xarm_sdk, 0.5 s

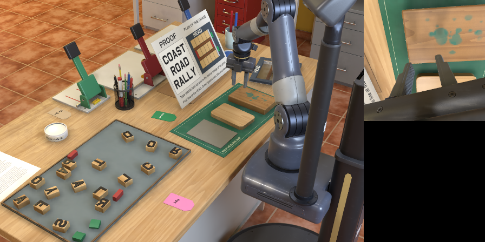R 415 -293 92, 0 -1 -100, -99 -16 0, 39. Base. Camera -412 1383 1189, 45 -68 -57, -83 -55 0
arm.set_servo_cartesian([414.9, -293.1, 92.0, -179.9, -0.7, -80.9])
arm.set_gripper_position(301)
base.move(0.0, 0.0, 0.0)

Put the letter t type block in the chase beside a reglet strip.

arm.set_servo_cartesian([455.8, -156.6, 94.4, -179.9, 0.0, -83.1])
arm.set_gripper_position(375)
